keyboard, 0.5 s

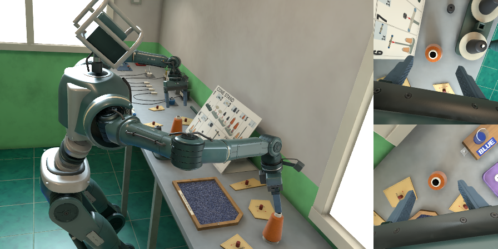R 398 699 1006, 34 94 -5, -16 0 -99, 84. L 41 689 1720, 18 95 -25, -91 7 -40, 84. Base. Camera 861, 6 42 91, 99 -13 0

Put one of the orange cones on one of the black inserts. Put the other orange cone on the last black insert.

L> d8 f8 w1 k4 q10 j2
